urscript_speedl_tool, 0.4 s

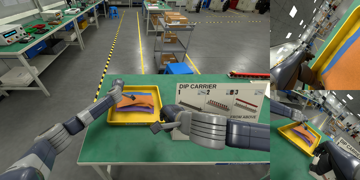R 122 431 257, -4 100 8, -9 -9 99, 31, tips 15 24 124, 21 70 125, 4 70 125, -13 70 122, -27 73 109. L -111 572 617, -21 86 46, -20 42 -88, 96, tips 14 12 123, 21 -105 124, 4 -106 125, -12 -107 122, -28 -103 103. Base. Head 0 43. Camera 613, 0 68 73, 100 0 0

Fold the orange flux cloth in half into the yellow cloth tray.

speedl(in_tool([0.000, 0.000, 0.000, 0.00, 0.00, 0.00]), a=5) # right
rq_move(171) # right
set_thumb([0.000, 0.000, 0.000]) # right
set_index([0.000, 0.000, 0.000]) # right
set_middle([0.000, 0.000, 0.000]) # right
set_ring([0.000, 0.000, 0.000]) # right
set_little([0.000, 0.000, 0.000]) # right
speedl(in_tool([-0.002, -0.008, 0.005, -0.01, 0.00, 0.01]), a=5) # left
rq_move(0) # left
set_thumb([0.005, 0.003, 0.000]) # left
set_index([0.000, 0.000, 0.000]) # left
set_middle([0.000, 0.000, 0.000]) # left
set_ring([0.000, 0.000, 0.000]) # left
set_little([0.000, 0.000, 0.000]) # left
set_base([0.000, 0.000, 0.000])
set_head([0.00, 0.00])
